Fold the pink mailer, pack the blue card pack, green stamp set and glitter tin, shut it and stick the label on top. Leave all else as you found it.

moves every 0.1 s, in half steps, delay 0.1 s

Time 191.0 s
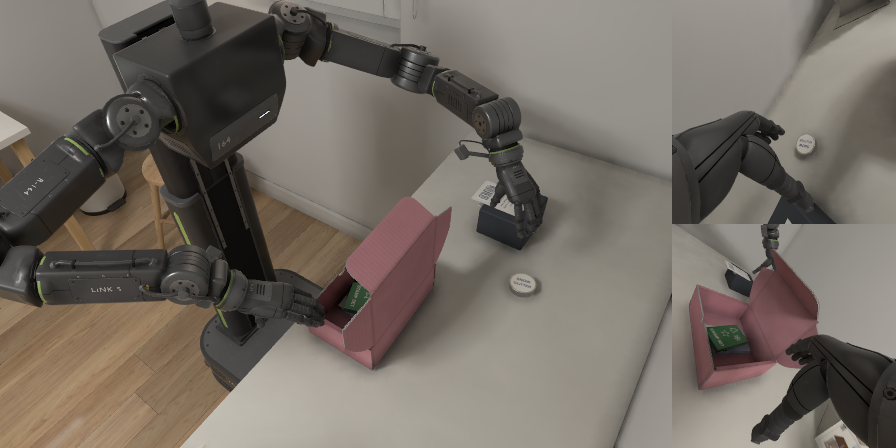C545 R469673374521598500598479503081t513485601i518593602m503594603r489594600l476593583e365618368 L579680426499600501460499592080t512508604i517414605m504413605r490413602l477414587e538641511

L524582424
L508578444
L500550470
hold
hold
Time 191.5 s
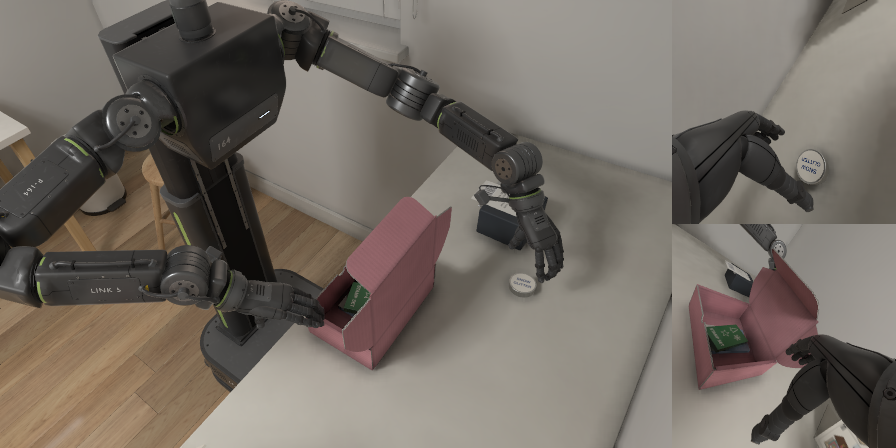C545 R469673374521598500598479503081t513485601i518593602m503594603r489594600l476593583e365618368 L584694412500600501460499592080t512508604i517414605m504413605r490413602l477414587e534643496

hold
hold
L499524501
L499550501
L499568501
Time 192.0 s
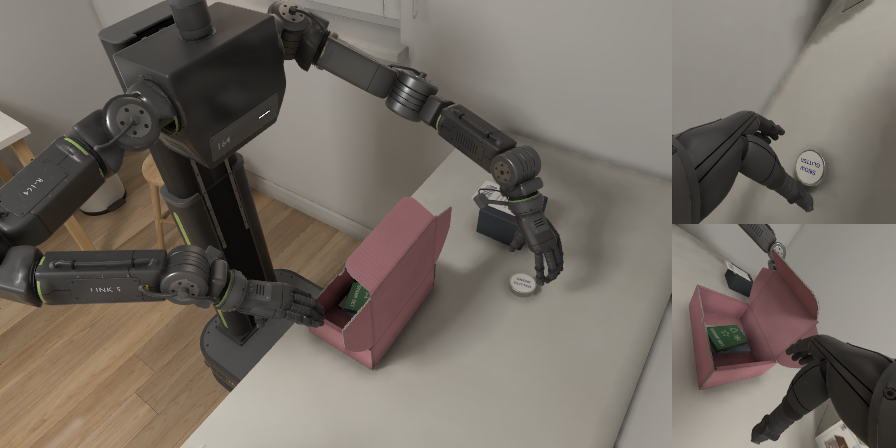C545 R469673374521598500598479503081t513485601i518593602m503594603r489594600l476593583e365618368 L584696412500600500460500592080t512508604i517414605m504413605r490413602l477414587e533645494

L499564501
L497550503
L497534503
L497522503
L500516503
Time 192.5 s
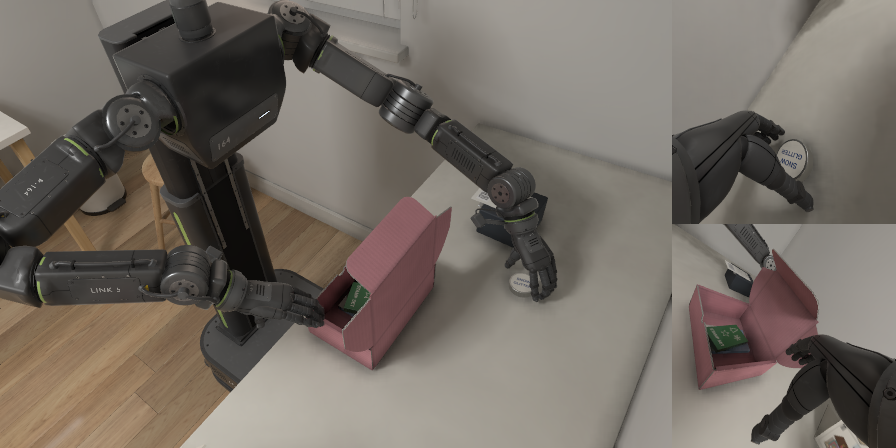C545 R469673374521598500598479503081t513485601i518593602m503594603r489594600l476593583e365618368 L584708412500600500460500592080t512508604i517414605m504413605r490413602l477414587e530647490

L500510503
L499504501
hold
Lt500498501i500501500m500503500r500503500l500499500
Lt500496501i500503500m500505500r500505500l500501501
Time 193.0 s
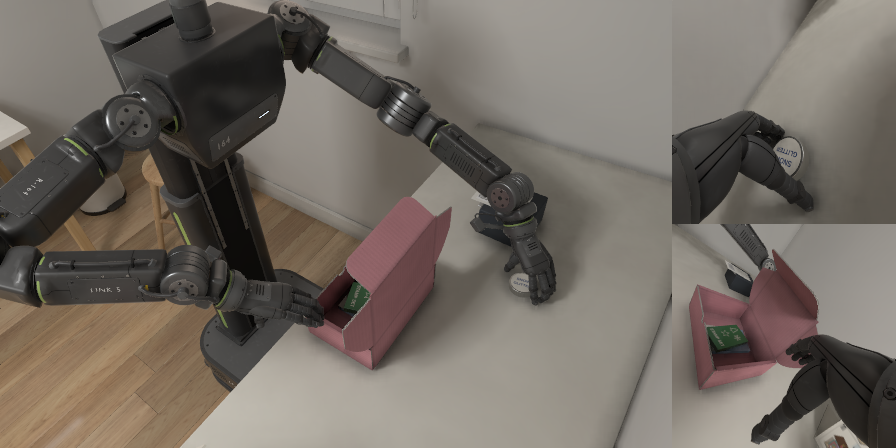C545 R469673374521598500598479503081t513485601i518593602m503594603r489594600l476593583e365618368 L584710412500600500460500592080t512508604i517415605m504414605r490413602l477413587e529647489

Li500503500r500505500
Lt500495500i500500499m500506500r500505500l500504502
Lm500505501r500505500
Lt500497499m500505500r500505500
Lt500497500i501493498m500505500r500505500
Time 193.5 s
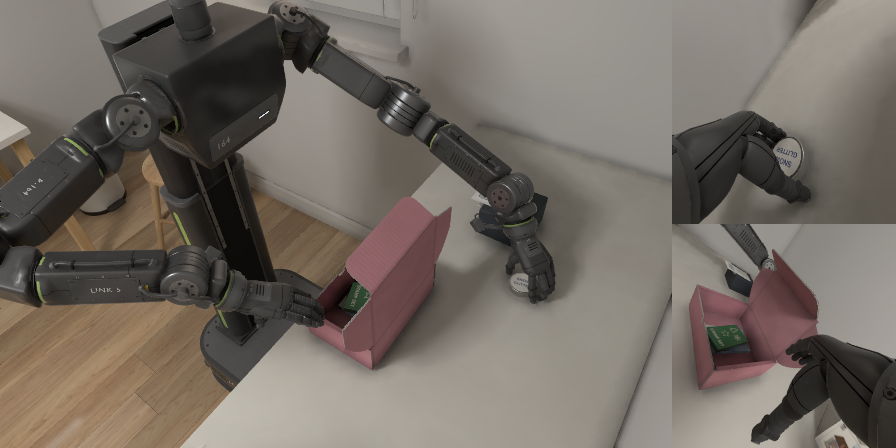C545 R469673374521598500598479503081t513485601i518593602m503594603r489594600l476593583e365618368 L584710412500600500460500592069t513501605i517420607m504419605r490422602l477417588e529647489

Lt500495500m500505500r500505500l500497499
Lt500494500m500505500r500505500
Li500496499m500505500r500505500l500501500
Lt500495500m500505500r500505500l500504502
Lt500495500m500505500r500505500l500505502
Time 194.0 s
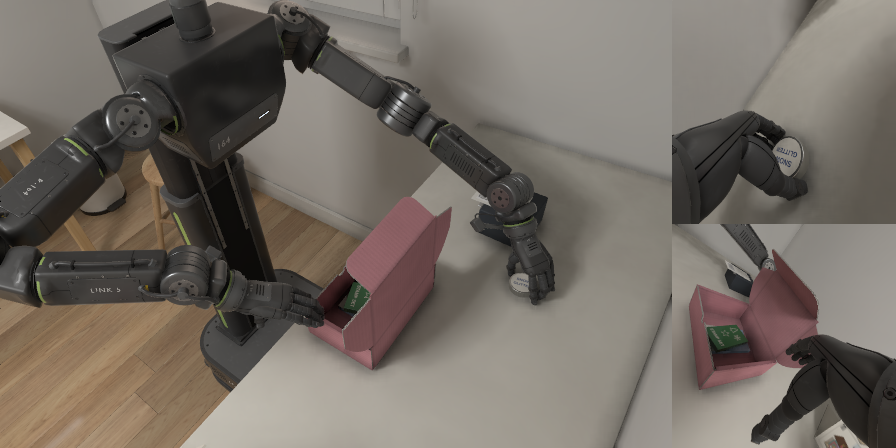C545 R469673374521598500598479503081t513485601i518593602m503594603r489594600l476593583e365618368 L584710412500600500460500592062t513495604i518414605m504425605r490429602l477419589e529647489

Lt500495500m500505500r500505500l500505502
Lt500496500m500505500r500505500l500505502
Lt500496500m500505500r500505500l500505501
Lt500499500m500500501r499498500
Lt500494500i500503501m500501500r500490500l500498499
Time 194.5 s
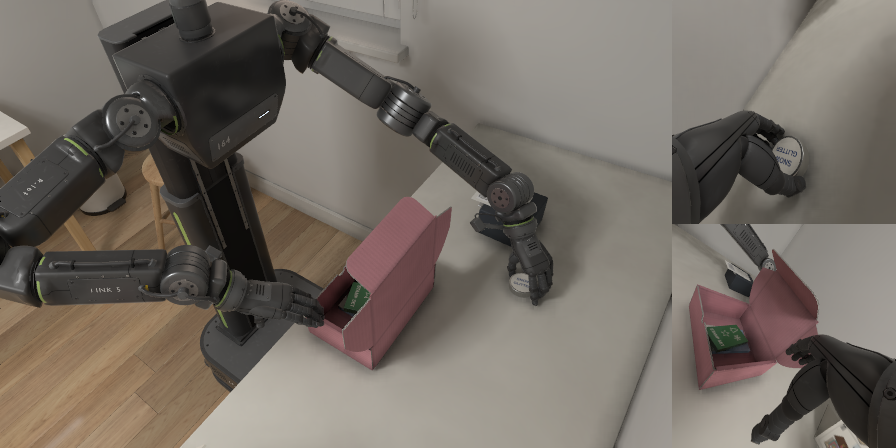C545 R469673374521598500598479503081t513485601i518593602m503594603r489594600l476593583e365618368 L584710412500600500460500592058t513491604i518413605m504429605r490436602l477428592e529647489

Lt501488499i500506502m500502500
Lt501484498i500508502m500504500r500494500
Lt500487498
Lt500488498i500505501m500509499r500501500l500501501
Lm500511498r500502500l500502501
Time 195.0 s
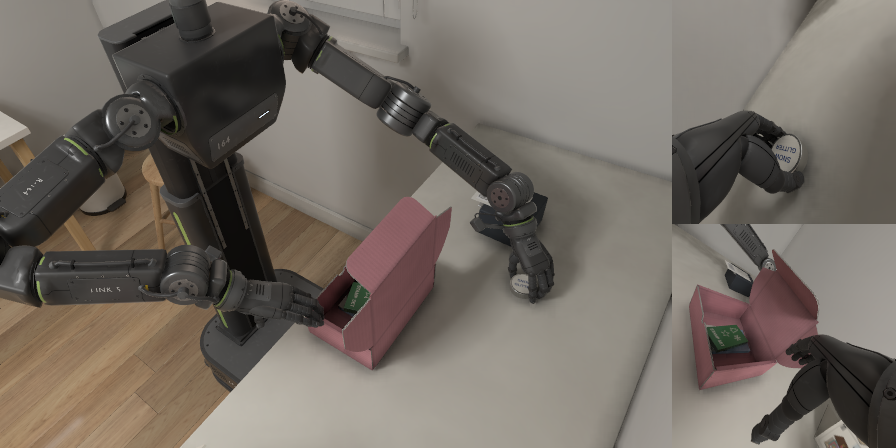C545 R469673374521598500598479503081t513485601i518593602m503594603r489594600l476593583e365618368 L584710412500600500460500592050t514486604i518421607m503427605r490426602l477424591e529647489

Li500502500m500510499
Lt499489499i500501500m501511499
L499492504
L499456504t498488498r500501500l500501500
L499416504t498489498i500502500e528476537
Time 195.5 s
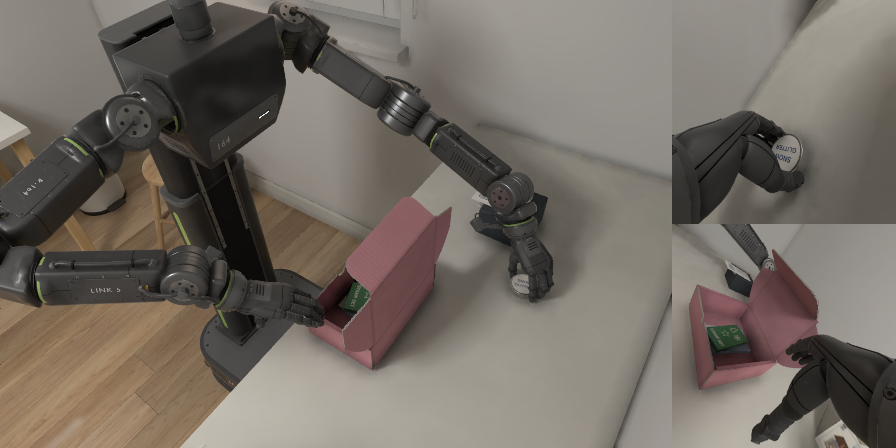C545 R469673374521598501598479503081t513485601i518593602m503594603r489594600l476593583e365618368 L584709412500600500460500592049t513486604i518422607m503427606r490428602l477427592e530647490

L499384507500504500500
L499378516499508501500
L497384535499512501500
L491398557499512501500
L472424578500514500500
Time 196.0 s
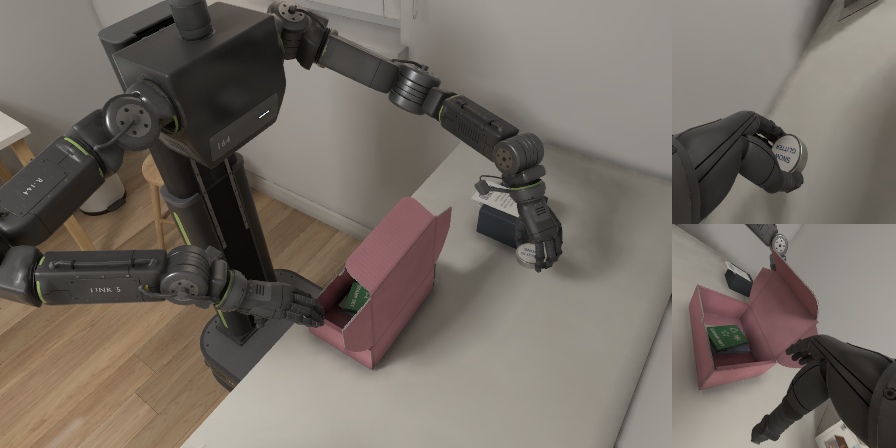C545 R469673374521598501598479503081t513485601i518593602m503594603r489594600l476593583e365618368 L583684417501600500465500594048t513486604i518424607m504427606r490429602l477427592e537641503

L451448591501514501500
L432470598501514501500
L423480598500514503500e498496620
L415486593500514503500
L407490586500514503500
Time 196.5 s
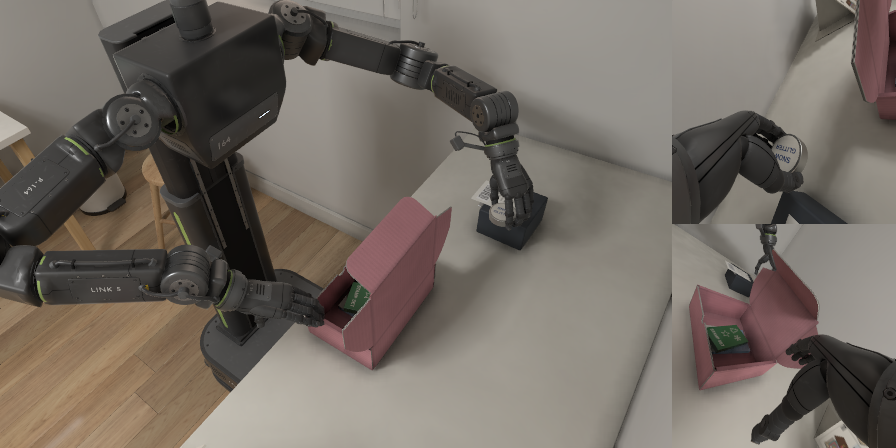C545 R469673374521598500598479503081t513485601i518593602m503594603r489594600l476593583e365618368 L570676437501600500475500597048t513486604i518424607m504427606r490429602l477427592e538640529

L397492571500514503500
L391494557500516503500
L383496544501516501500
L380498536501514501500
L377498531500514503500
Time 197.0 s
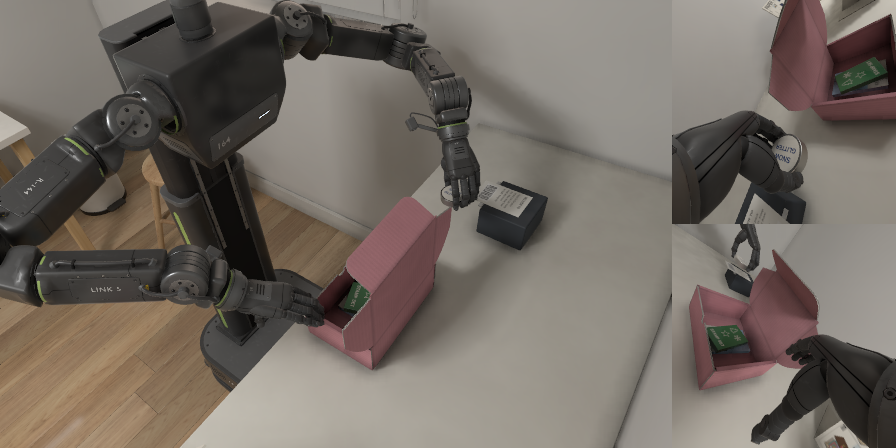C545 R469673374521598500598479503081t513485601i518593602m503594603r489594600l476593583e365618368 L546675449501600500485500599048t513486604i518424607m504427606r490429602l477427592e534638546

L384500526500514503500
L417500519
hold
hold
hold
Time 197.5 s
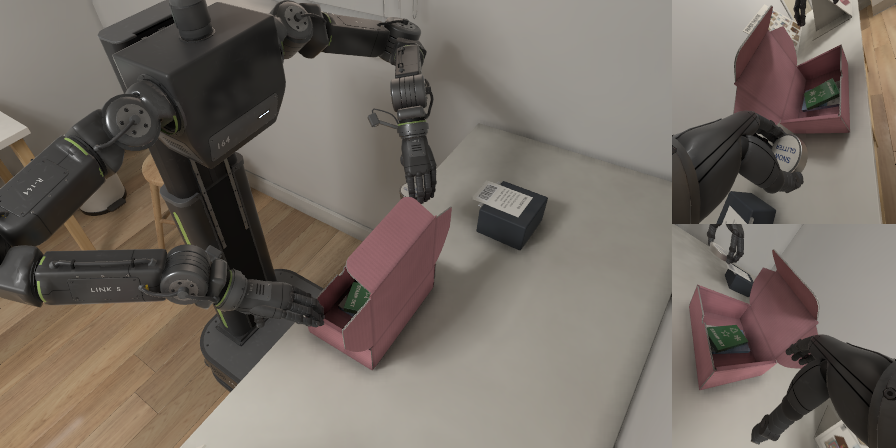C545 R469673374521598500598479503081t513485601i518593602m503594603r489594600l476593583e365618368 L530675453500600500491500600048t513486604i518424607m504427606r490429602l477427592e532638550

hold
hold
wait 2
L497498500
hold
hold
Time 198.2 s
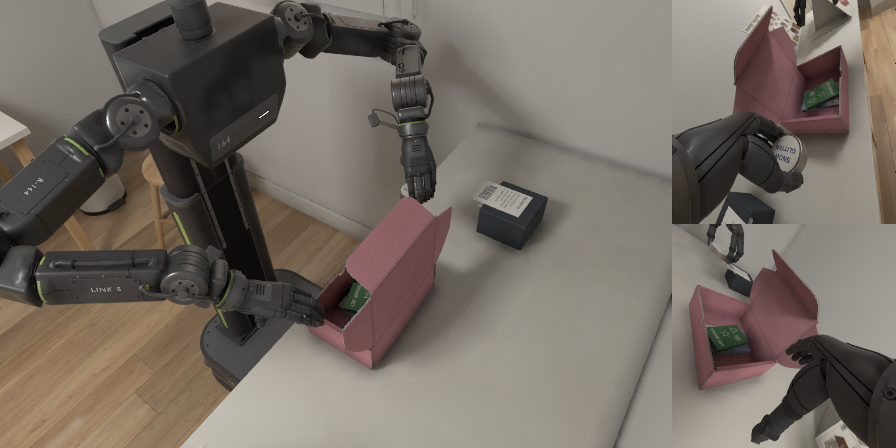C545 R469673374521598500598479503081t513485601i518593602m503594603r489594600l476593583e365618368 L530675453500600500491500600048t513486604i518424607m504427606r490429602l477427592e532638550

hold
L472504469500502500500
L444508434500504500500
L424512408500506500500
L420512401500506500500
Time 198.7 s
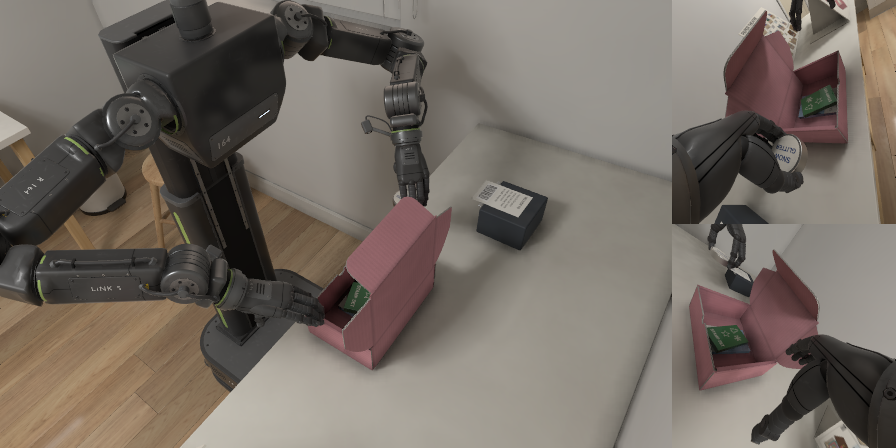C545 R469673374521598500598479503081t513485601i518593602m503594603r489594600l476593583e365618368 L523677443500600500493500600048t512486604i518424607m504427606r490429602l477427592e533645539

L420510401499506499500e505536379
L421510403499506499500e506516378
L431514398499506499500e508496379
L442524395e495502381
L458540398499504501500e480512395
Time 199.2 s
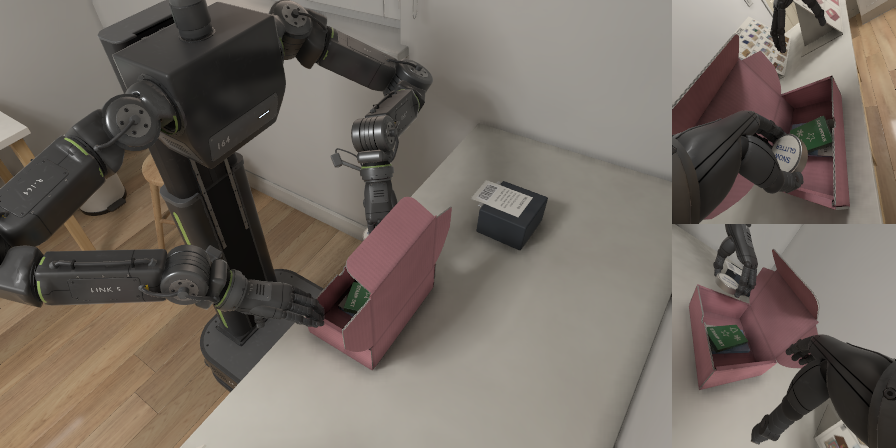C545 R469673374521598500598479503081t513485601i518593602m503594603r489594600l476593583e365618368 L507680420500600501498499600048t512486604i518424607m504427606r490429602l477427592e534649512

L471560408e470526415
L486584435e463538449
L497598465e461550480
L501584490
L501556501
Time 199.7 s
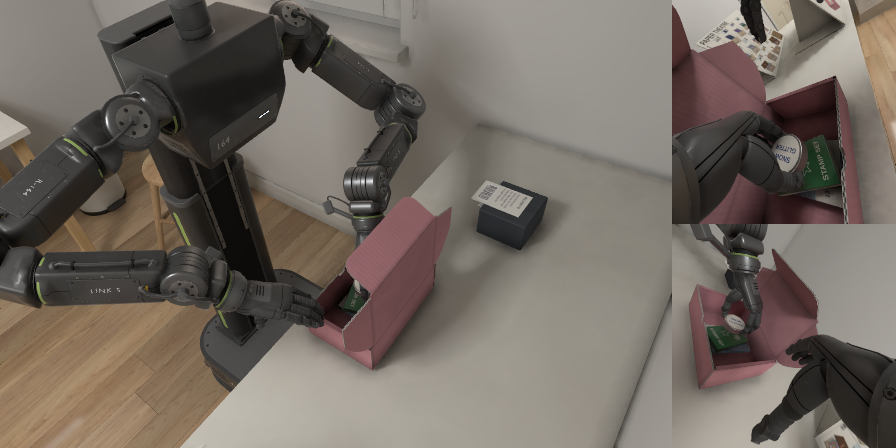C545 R469673374521598500598479503081t513485601i518593602m503594603r489594600l476593583e365618368 L503698406500600501499499600048t512486604i518424607m504427606r490429602l477427592e527657501

L502534504
L502524504
L500516503
hold
L500500503499500499500t500489499i500502500m500511498
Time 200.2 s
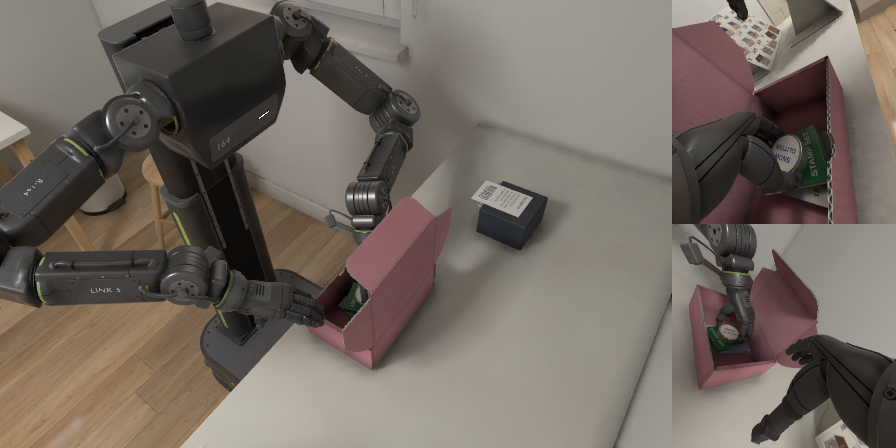C545 R469673374521598500598479503081t513485601i518593602m503594603r489594600l476593583e365618368 L503703406500600500499500600048t512486604i518424607m504427606r490429602l477427592e525659502

hold
hold
L500500503
Lt500493499i500501500m500507499
Lt500499500i500500501m500501500
Lt500501500i500499500m500499500r500499500l500499500
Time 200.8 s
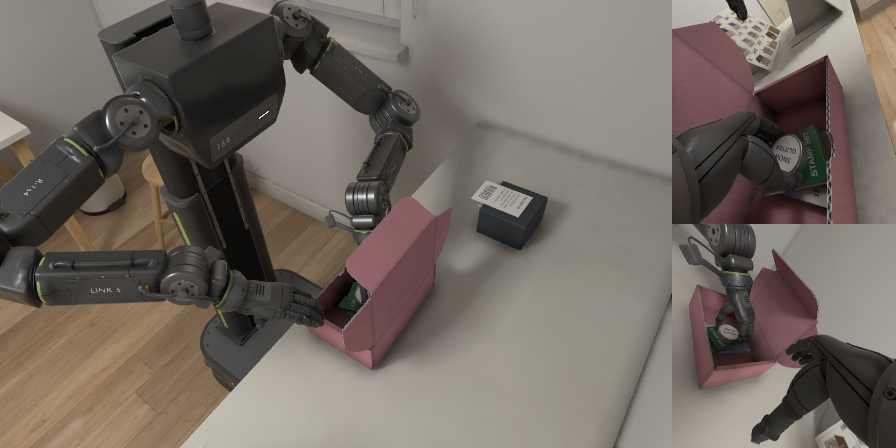C545 R469673374521598500598479503081t513485601i518593602m503594603r489594600l476593583e365618368 L503703406500600500499500600049t513487605i518424607m503427605r490429602l477427592e525660502

Lt500502500i500498500m500498500r500498500l500498500
Lt500502500i500498500m500498500r500497500
Lt500501500i500497499m500497500r500496500l500498499
Lt500509500i500490497m500494500r500493500l500495498
Lt500514500i500486496r500494500l500494498
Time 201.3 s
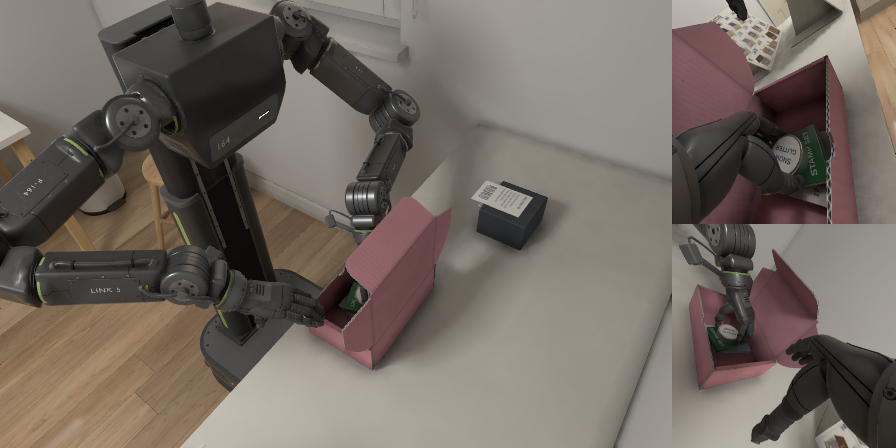C545 R469673374521598500598479503081t513485601i518593602m503594603r489594600l476593583e365618368 L503703406500600500499500600057t513491605i518420607m503423605r490424602l478425592e525660502

Lt500514499i500487496m500495500l499494498
Lt500505500i500496499m501496500
L497484503i500502501
L496442504t500498500i500504501
L495404514i500504501m500501500
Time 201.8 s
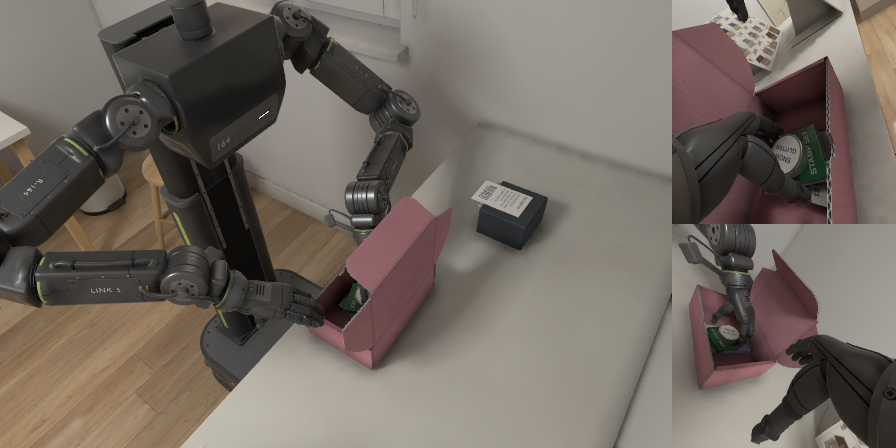C545 R469673374521598500598479503081t513485601i518593602m503594603r489594600l476593583e365618368 L503700407500600500499500600075t512502605i518412605m504418605r490420602l477419590e526659502

L494388533i500504501m500502500
L501398558500498500500i500504501
L511422586497496500500i500504500
L524446607494494500500i500504500
L542466617492494500500i500503500e524468631
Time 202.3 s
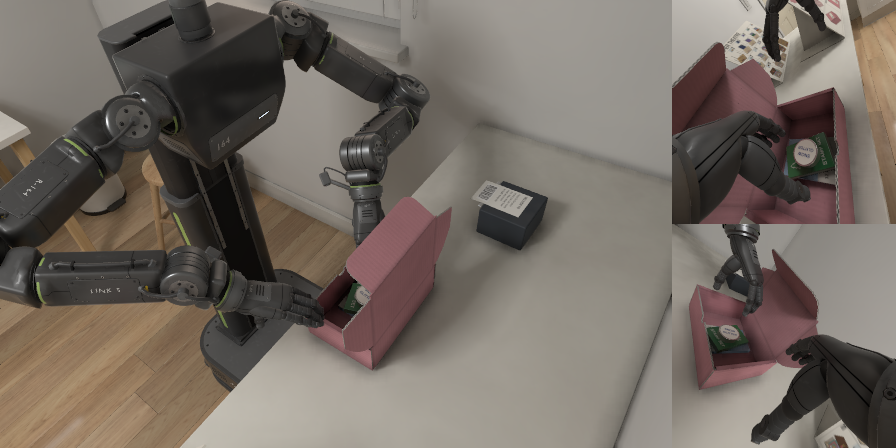C545 R469673374521598501598479503081t513485601i518593602m503594603r489594600l476593583e365618368 L504680420501600498497502600070t513501604i517419605m504419605r490420602l477419590e533652512

L556476617489494500500e516458645
L565482612489492500500e506448647
L572482607490492499500
L575484604490492499500
L575484604490492499500
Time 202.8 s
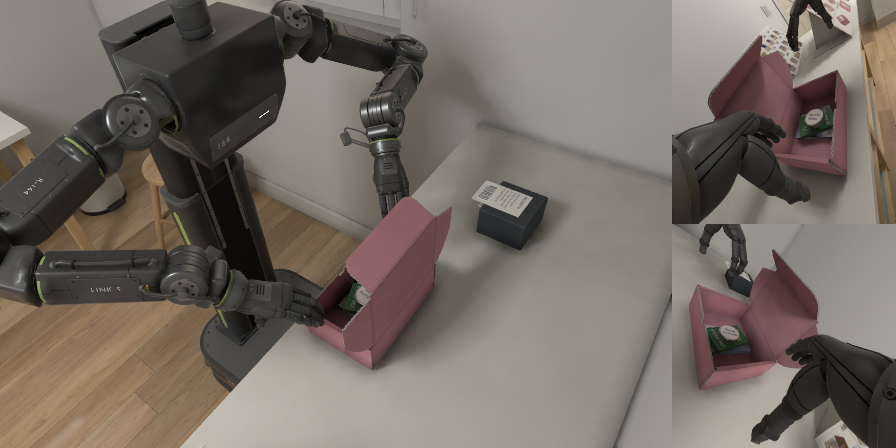C545 R469673374521598500598479503081t513485601i518593602m503594603r489594600l476593583e365618368 L519675444501599489491511599069t513501604i517420606m504419605r490420602l477419590e534641545

L575484604490492499500
L565486592490492499500
L541490559
hold
L503498506
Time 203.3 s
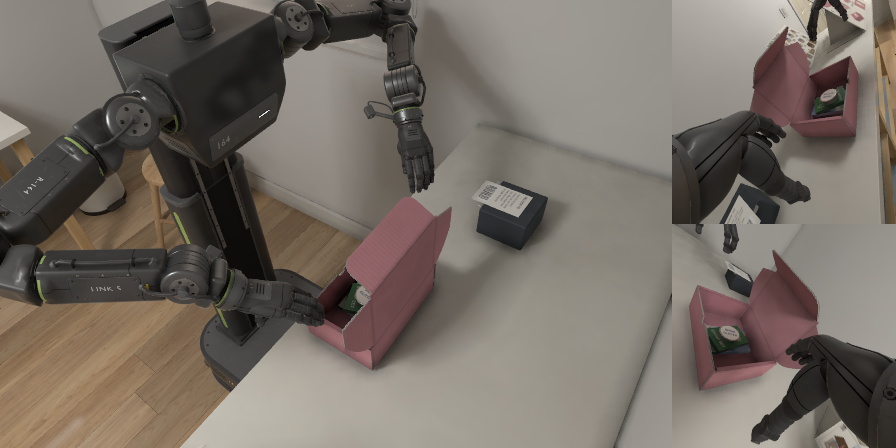C545 R469673374521598500598479503081t513485601i518593602m503594603r489594600l476593583e365618368 L531673460502598483487518598069t513501604i517420606m504419605r490420602l477419590e527625564

hold
hold
B498498500
B489492501
B476484503
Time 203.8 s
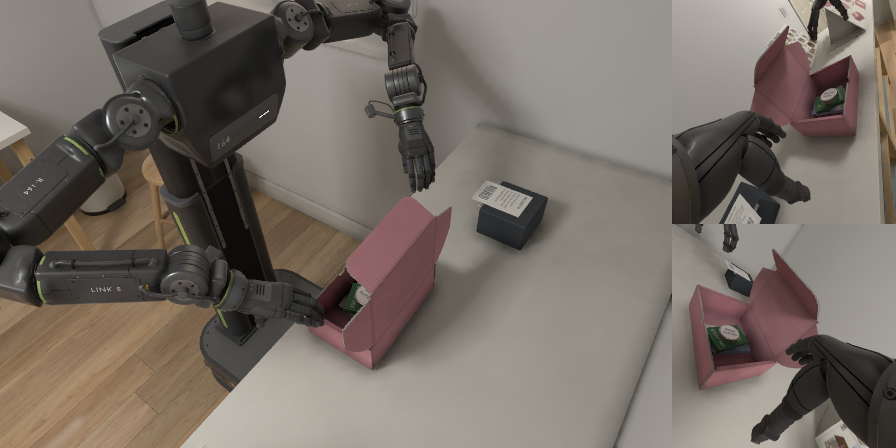C545 R468673374520598500598480503081t513485601i518593602m503594603r489594600l476593583e363618368 L530673460502599483486517598069t513501604i517420606m504419605r490420602l477419590e525625565

B465476505
B459471506
B459471505
B465475504
B477484503
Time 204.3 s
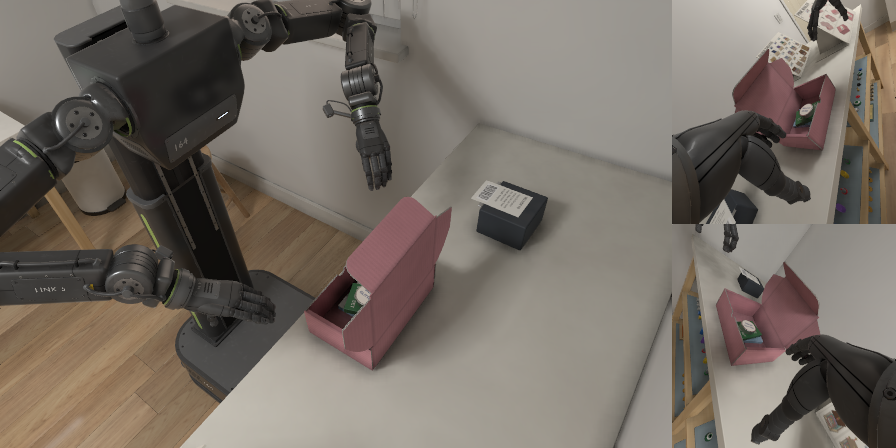C545 R444673376521598501598479505081t513485601i518593602m503594603r489594600l476593583e341618369 L504672463503598483485517597069t513501604i517420606m504419605r490420602l477419590e500625568

B491493502
hold
hold
hold
hold
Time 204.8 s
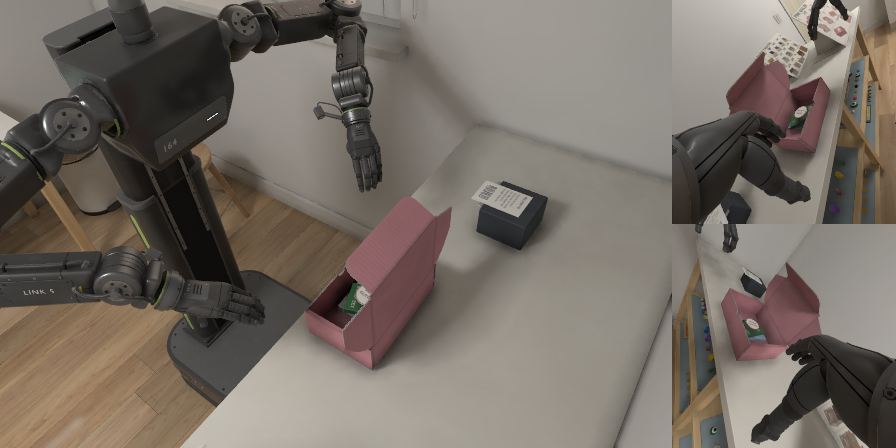C545 R444673376520598501598480505081t513485601i518593602m503594603r489594600l476593583e339618368 L503673463502599483484517597069t513501604i517420606m504419605r490420602l477419590e497625568

hold
hold
hold
hold
L500500497499498504500
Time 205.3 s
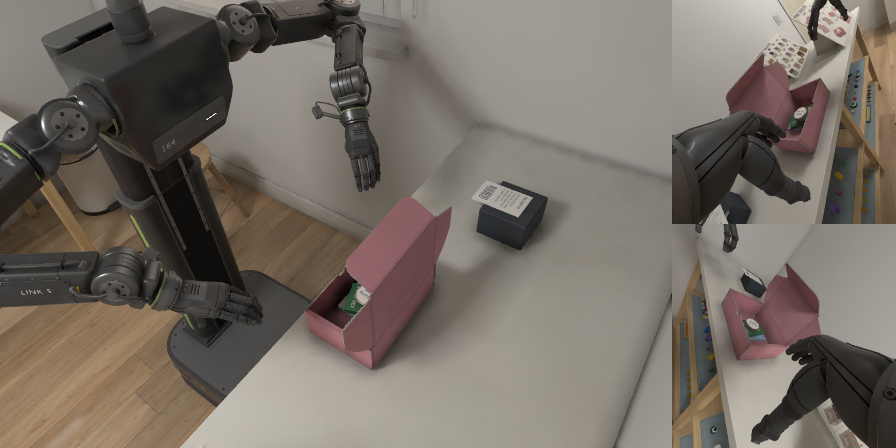C545 R443673376521598501598479505081t513485601i518593602m503594603r489594600l476593583e339618368 L502673464503599483484517597069t513501604i517420606m504419605r490420602l477419590e497625568

L503498483489488520500
L512496462474472547500e500536486
L534492441456450577500e493562482
L564490437443432603500e483584481
L598490450433416616500e469594484
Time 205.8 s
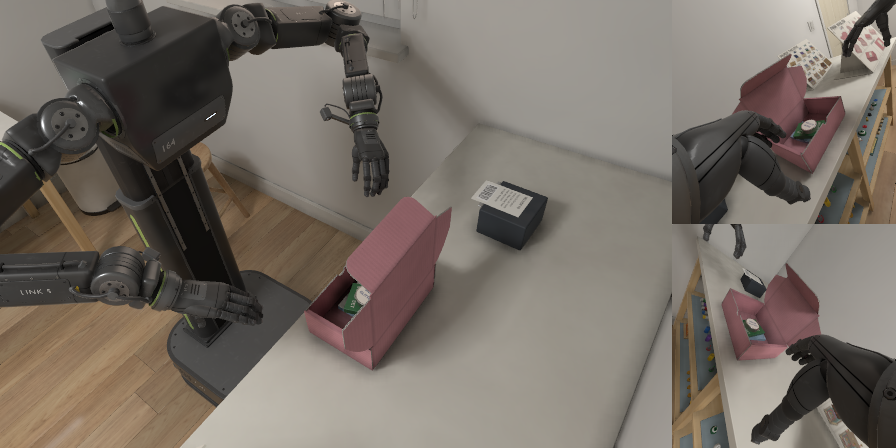C545 R443673376521598501598479505081t513485601i518593602m503594603r489594600l476593583e339618368 L506671453471586459452524584069t513501604i517420606m504419605r490420602l477419590e496634565

L623496479431412614500e459592491
L623506510440418597500e455576498
L597510526456440569500e462554502
L556510523475464537500e476530502
Le489514500
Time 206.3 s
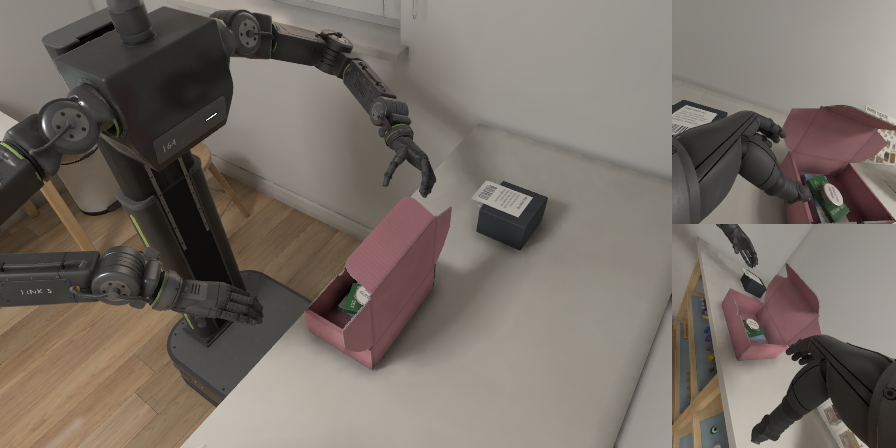C545 R443673376521598501598479505081t513485601i518593602m503594603r489594600l476593583e339618368 L529670452463536414408501540069t513501604i517420606m504419605r490420602l477419590e488649564

hold
hold
hold
hold
R504498504504502499500
R524496512514506494500 L499498501
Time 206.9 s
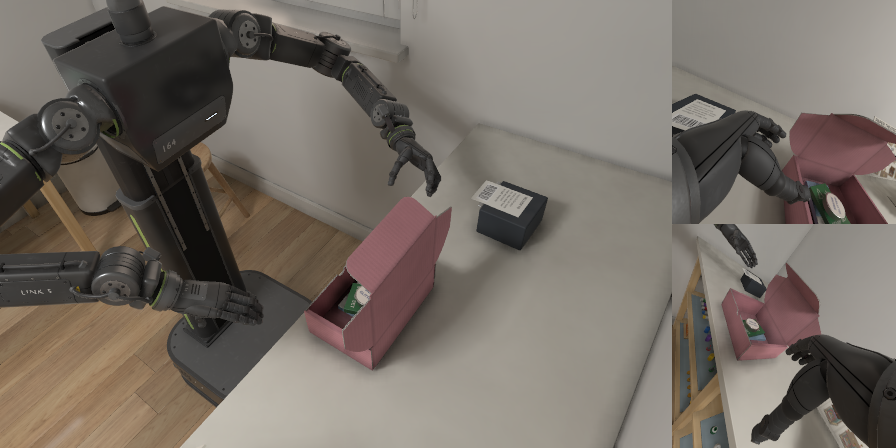C545 R443673376521598501598479505081t513485601i518593602m503594603r489594600l476593583e339618368 L529671452465534413407500537069t513501604i517420606m504419605r490420602l477419590e488649564

R553490520534516485500e530556495
R581484528555526478500e541594501
R592480525579540470500e541626518
R591476510597552468500e540646539
R570482482611562468500e528654566
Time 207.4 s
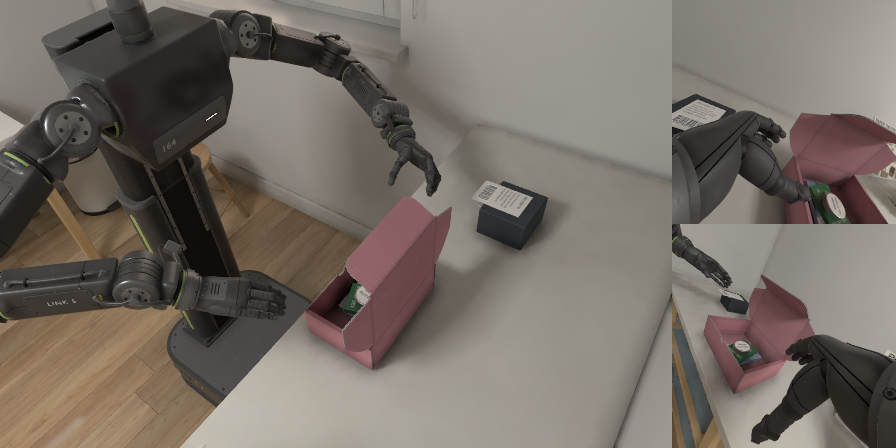C545 R458670382537588531592469478081t513485601i518593602m503594603r489594600l476593583e347639370 L530671452465534413407500537069t513501604i517420606m504419605r490420602l477419590e488649564

R540496453611568471500e514648586
R509514433604566475500e500628598
R486526431586558483500e493598591
R479526447559542488500e494564569
R484518471531524494500
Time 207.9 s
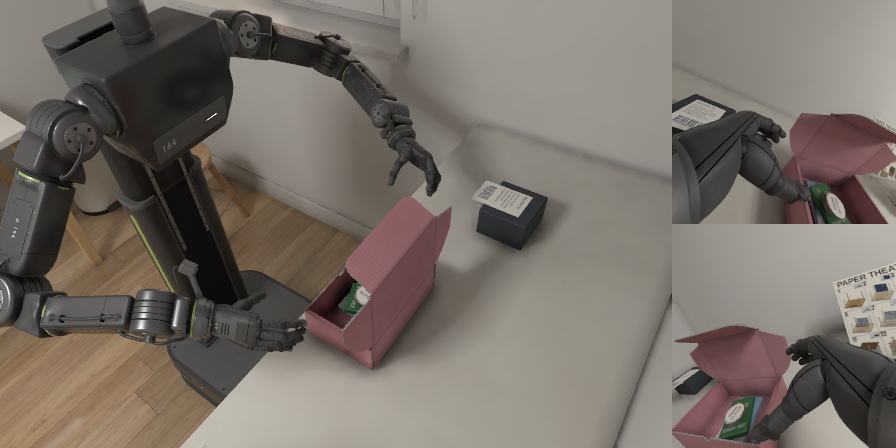C545 R465669372572541557564494423081t513485601i518593602m503594603r489594600l476593583e348664388 L529670452465534413407500537069t513501604i517420606m504419605r490420602l477419590e488649564

hold
hold
hold
hold
R524492481t500505502i500496502m500495502r500494502l501493504 L527494484t500496500i500503500m500504500r500504500l500504502
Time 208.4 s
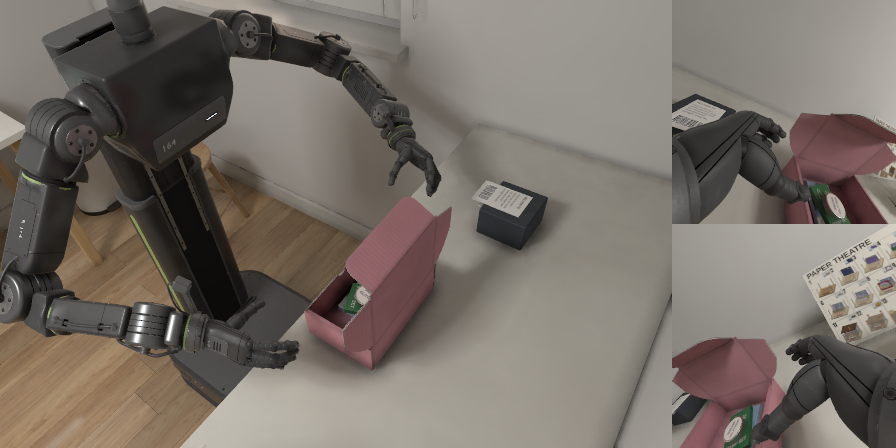C545 R464671369576534555558500419081t513485601i518593602m503594603r489594600l476593583e347665390 L529671452465534413407500537069t513501604i517420606m504419605r490420602l477419590e488649564

R550488459t500510503i500491503m500489502r500488502l501489507 L554488464t500490500i500509500m500510500r500510500l500509502
R574486449500502500500t500512503i500489503m500488502r500487501l501489506 L571486443t500488500i500511500m500512500r500512500l500511502
R584488453i500491502m500489501r500489500l500494503 L569488434t500489500i500510500m499511500r500510500l500507501
R588490466i500491501m500488500r500488500l500497502 L558490425t500497500i500500499m499501500r500504500l500503500
R583492477i500488500m500489500r500488500l500494502 L545492424t500492499i500503499m500502499r500503500l500503500
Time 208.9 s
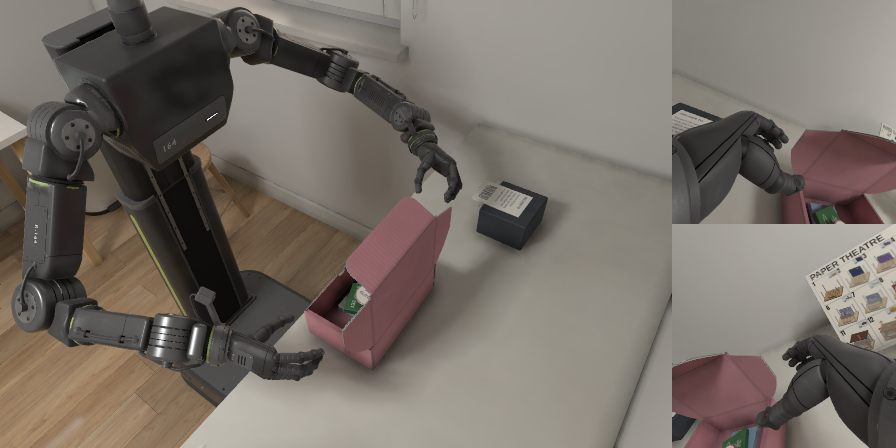C545 R480669360576534555558500419069t513498605i518580605m503578606r489577602l477581589e364667385 L543668440464534413407500538044t513489605i517432605m503432605r490433602l477431592e494656549

R558494489i500488500m500488500r500488500l500489502 L526494444t500498500i500503500m500503500l500502500
Rt499506500i500489500m500495500r500495500l500489502 Lt500497500m500503500
Rt499511500i500495500m500495500r500496500l500496500 Lt500501500
Rt500511500i500496500l500497500 Lt500501500m500501500
Rt500510500m500497500
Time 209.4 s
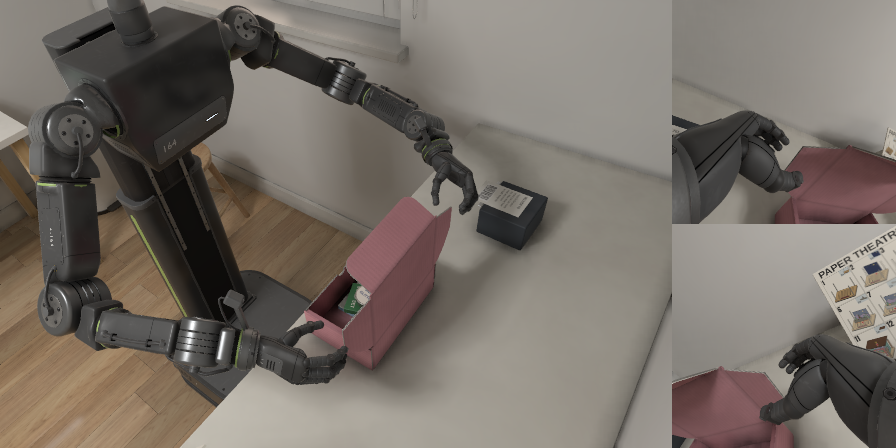C545 R487668358577534554558500418047t512507605i518566605m503567606r490566602l477569592e372667384 L546668433465534413407500538039t513486604i517435605m503434605r490434602l477433592e496657541

Rt500502500i500496500m500497500
Ri500499500m500499500l500501500 L500500500
R501500504t500501500l500500499 L497500497
R513498512t500503500i500502500m500501500r500501500 L493498485
R524498521i500501500r500501500 L485498472
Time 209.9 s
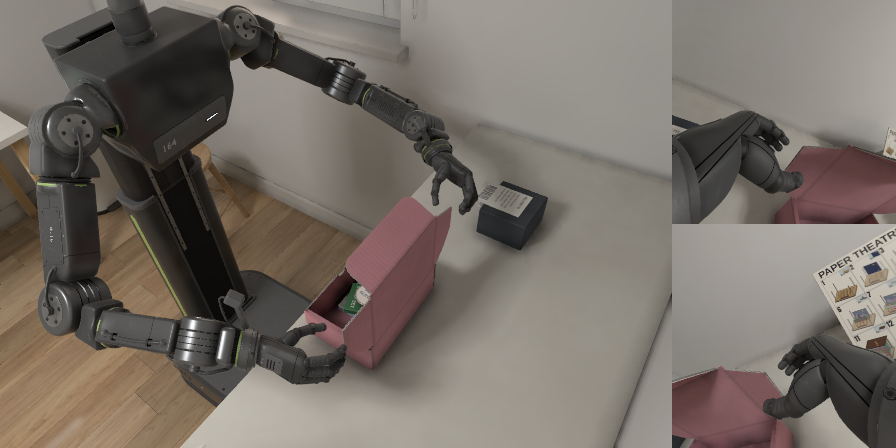C545 R488668359577534554558500418041t513511605i518565605m503565606r490566602l477567591e373667384 L546668432465534413407500537039t513486604i517435605m503435605r490434602l477433592e496657540

R533498523r500501500 L482498464
R534498525r500499500 L481498459
R533496526r500499500 L481496459
R529496525 L482496464
R520496517 L488496478
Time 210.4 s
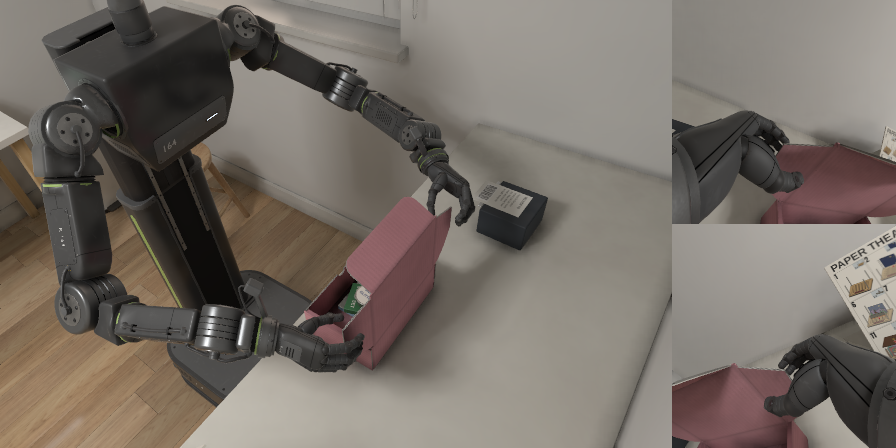C545 R496668364577535554558500418040t513513605i518565605m503565606r490565602l477567591e379669386 L543668423465534413407500538039t513486604i517435605m503435605r490434602l477433592e497659534

hold
R500498503
Rt500504500i500496500m500495500r500496500l500495501 Lt500496500i500504500m500504500r500504500l500503500
Rt500506500i500495500m500494500r500495500l500493501 Lt500495500i500505500m500505500r500505500l500504500
Ri500495500m500494500r500495500 Li500505500m500505500r500505500l500504500
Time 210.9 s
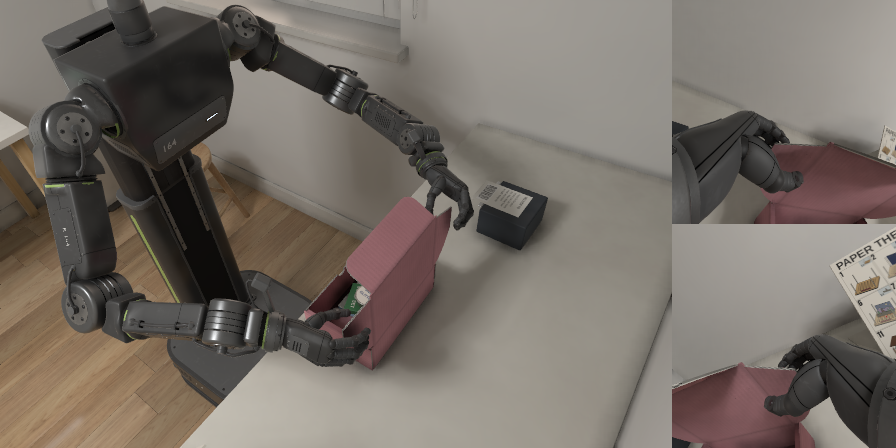C545 R497668365577534554558500418033t513516605i518562605m503562606r490562602l477563592e381669387 L542668422465534413407500537033t513484604i517438605m503438605r490437602l477435592e497659533

Rt500505500i500495500m500494500r500495500l500496500 Lt500496500i500505500m500505500r500505500l500504500
Rt500505500i500495500m500494500r500495500l500496500 Lt500496500i500506500m500505500r500505500l500504500
Rt500505500i500495500m500494500r500495500l499496500 Lt500496500i500506500m500505500r500505500l500505500
Rt500505500i500494500m500494500r500495500l500496500 Lt500496500i500506500m500505500r500506500l500505500
Rt500505500i500494500m500494500r500495500l500495500 Lt500496500i500506500m500505500r500506500l500505500
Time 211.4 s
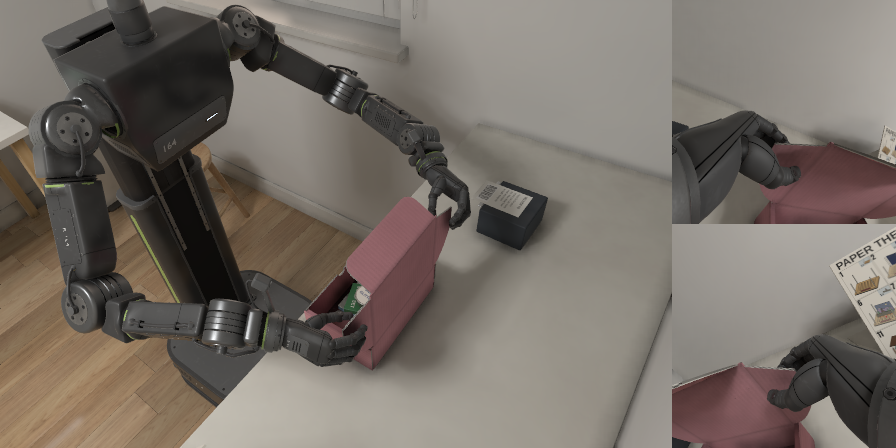C545 R497668365577534554558500418018t513523605i518554606m503553606r490555602l477557592e381669387 L542668422465534413407500537019t513478604i517446606m503446605r490445602l477442592e497659533

Rt500506500i500494500m500494500r500495500l500494500 Lt500496500i500506500m500505500r500506500l500505500
Rt500506500i500494500m500494500r500495500l500494500 Lt500496500i500506500m500505500r500506500l500506500
Rt500506500i500494500m500494500r500495500l500494500 Lt500496500i500506500m500505500r500506500l500506500
Rt500506500i500494500m500494500r500495500l500494500 Lt500495500i500506500m500505500r500506500l500506500
Rt500506499i500494499m500496499r500495500l500494500 Lt500495500i500505500m500505500r500506499l500506500
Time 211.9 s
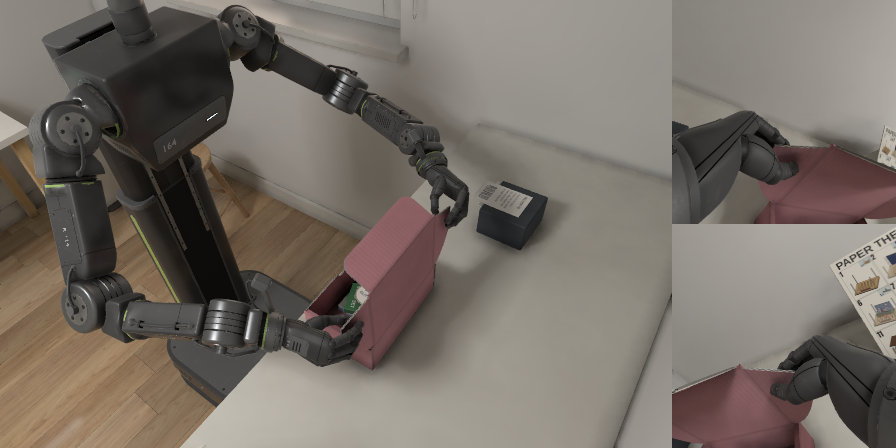C545 R497668365577534554558500418002t513531605i518546606m503545606r490547602l477548592e381669387 L542668422465534413407500537005t513472605i517455606m503453605r490454603l477450592e497659533

Rt501510497i499495498m500496498r500492500l500492500 Lt500495500m500505500r500501499l500506500
Rt502523489i499490494m501493495r500493500l500497499 Lt500491497i500506498m500502499r500502499l500508500
Rt505534480i498484491m501490494r501495498l501497499 Lt502478491i499512495m501504497r501503498l501503499
Rt505535478i498484491m501490494r501493497l501497499 Lt504468482i498518491m501507495r501504498l502504499
Rt505534479i498483491l501499500 Lt504467481i498519490m501507495r501504498l502504499
